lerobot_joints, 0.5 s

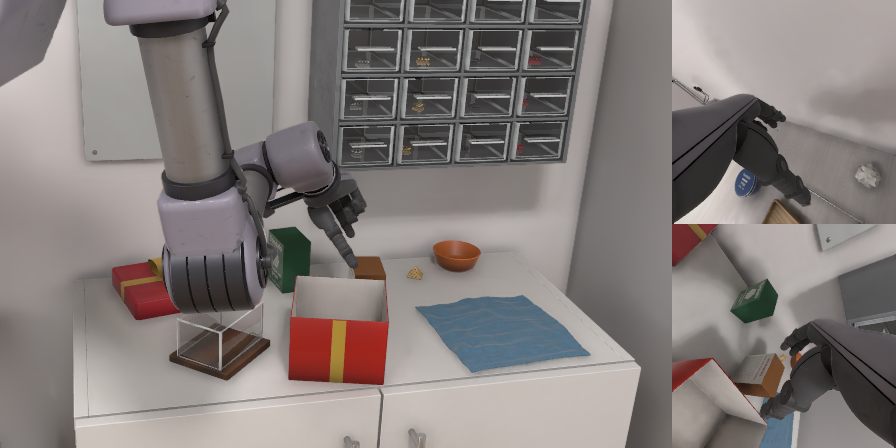R joints -1 9 96 -14 -54 -12, 493 -398 128, 8 -49 -87, 99 16 0, 83, tips 15 -2 125, 25 96 126, 5 96 125, -11 40 66, -27 37 59. L joints -11 -2 111 -35 -82 71, 370 352 143, 9 -4 -100, -33 -94 1, 96, tips 15 12 123, 26 -105 124, 5 -106 125, -16 -106 122, -40 -102 103. Torso joints 601. Base. Camera -756 -413 666, 93 2 -37, 5 -100 5
{"right_j1.pos": -0.5, "right_j2.pos": 8.6, "right_j3.pos": 95.9, "right_j4.pos": -13.8, "right_j5.pos": -54.0, "right_j6.pos": -12.1, "right_grip.pos": 86, "right_thumb_x.pos": 15.0, "right_thumb_y.pos": -2.2, "right_thumb_z.pos": 124.8, "right_index_x.pos": 25.0, "right_index_y.pos": 95.6, "right_index_z.pos": 125.8, "right_middle_x.pos": 5.0, "right_middle_y.pos": 95.9, "right_middle_z.pos": 125.4, "right_ring_x.pos": -11.3, "right_ring_y.pos": 40.0, "right_ring_z.pos": 66.3, "right_little_x.pos": -26.9, "right_little_y.pos": 37.1, "right_little_z.pos": 59.5, "left_j1.pos": -11.4, "left_j2.pos": -2.3, "left_j3.pos": 111.3, "left_j4.pos": -35.0, "left_j5.pos": -82.3, "left_j6.pos": 71.2, "left_grip.pos": 100, "left_thumb_x.pos": 15.0, "left_thumb_y.pos": 12.0, "left_thumb_z.pos": 123.1, "left_index_x.pos": 25.9, "left_index_y.pos": -105.4, "left_index_z.pos": 124.4, "left_middle_x.pos": 5.0, "left_middle_y.pos": -106.2, "left_middle_z.pos": 125.3, "left_ring_x.pos": -16.1, "left_ring_y.pos": -106.4, "left_ring_z.pos": 121.7, "left_little_x.pos": -39.7, "left_little_y.pos": -102.0, "left_little_z.pos": 103.2, "t1.pos": 600.5, "forward.pos": 0.0, "left.pos": 0.0, "turn_left.pos": 0.0}

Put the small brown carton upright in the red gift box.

{"right_j1.pos": 3.7, "right_j2.pos": 12.4, "right_j3.pos": 88.3, "right_j4.pos": -10.4, "right_j5.pos": -50.7, "right_j6.pos": -11.4, "right_grip.pos": 86, "right_thumb_x.pos": 15.1, "right_thumb_y.pos": -1.7, "right_thumb_z.pos": 124.8, "right_index_x.pos": 25.2, "right_index_y.pos": 95.3, "right_index_z.pos": 125.8, "right_middle_x.pos": 5.0, "right_middle_y.pos": 95.4, "right_middle_z.pos": 125.3, "right_ring_x.pos": -11.3, "right_ring_y.pos": 40.0, "right_ring_z.pos": 65.6, "right_little_x.pos": -27.1, "right_little_y.pos": 37.1, "right_little_z.pos": 59.5, "left_j1.pos": -11.4, "left_j2.pos": -2.3, "left_j3.pos": 111.3, "left_j4.pos": -35.1, "left_j5.pos": -82.3, "left_j6.pos": 71.2, "left_grip.pos": 100, "left_thumb_x.pos": 15.0, "left_thumb_y.pos": 11.9, "left_thumb_z.pos": 123.1, "left_index_x.pos": 25.9, "left_index_y.pos": -105.4, "left_index_z.pos": 124.4, "left_middle_x.pos": 5.0, "left_middle_y.pos": -106.2, "left_middle_z.pos": 125.3, "left_ring_x.pos": -16.1, "left_ring_y.pos": -106.4, "left_ring_z.pos": 121.7, "left_little_x.pos": -39.7, "left_little_y.pos": -102.0, "left_little_z.pos": 103.2, "t1.pos": 600.5, "forward.pos": 0.0, "left.pos": -0.1, "turn_left.pos": 0.0}
